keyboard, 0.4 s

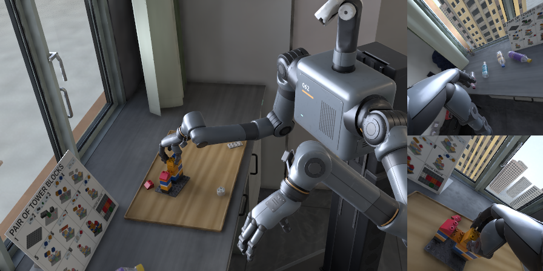R -207 1116 1426, -3 100 -1, -91 -3 41, 25, tips 16 25 123, 25 67 125, 6 66 125, -13 42 57. L 89 816 733, 0 100 0, 91 0 42, 96, tips 17 13 122, 29 -106 123, 6 -107 125, -18 -107 121. Base. Camera 1240, -4 58 82, 100 7 0

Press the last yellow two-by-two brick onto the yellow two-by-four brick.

R> d1 f12 w1 x15
